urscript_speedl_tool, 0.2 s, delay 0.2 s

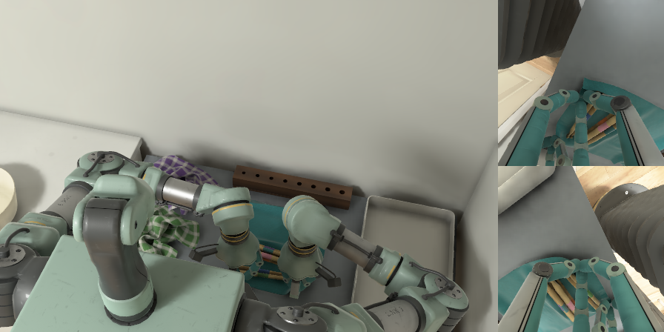R 110 1171 647, -2 100 -7, -96 -4 -27, 0, tips 0 -7 143, 5 1 141, -5 4 143. L -12 1176 678, 7 99 -8, -71 11 69, 9, tips 0 13 146, 11 -6 146, -10 -6 146. Camera 1205, 0 76 65, 100 0 0

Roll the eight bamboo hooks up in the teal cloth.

speedl(in_tool([0.000, 0.000, 0.000, 0.00, 0.00, 0.00]), a=5) # right
rq_move(226) # right
set_thumb([0.000, 0.000, 0.000]) # right
set_index([0.000, 0.000, 0.000]) # right
set_middle([0.000, 0.000, 0.000]) # right
speedl(in_tool([0.003, -0.007, 0.002, 0.08, -0.02, -0.01]), a=5) # left
rq_move(211) # left
set_thumb([0.000, 0.016, 0.000]) # left
set_index([0.018, -0.008, -0.001]) # left
set_middle([-0.014, -0.004, -0.001]) # left
